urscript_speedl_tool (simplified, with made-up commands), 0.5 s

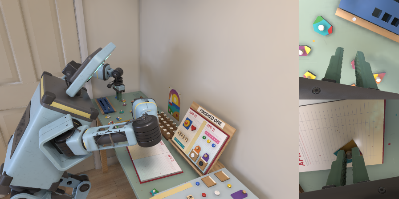R -38 689 966, 0 100 0, -91 0 -42, 11. L -227 686 1468, 0 100 0, -57 0 82, 21. Base. Camera 769, 0 42 91, 100 -1 0

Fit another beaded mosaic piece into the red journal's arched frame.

right: speedl(in_tool([-0.266, 0.062, -0.002, 0.01, 0.00, 0.63]), a=5)
right: rq_move(236)
left: speedl(in_tool([0.000, 0.000, 0.000, 0.00, 0.00, 0.00]), a=5)
left: rq_move(207)
set_base([0.000, 0.000, 0.000])
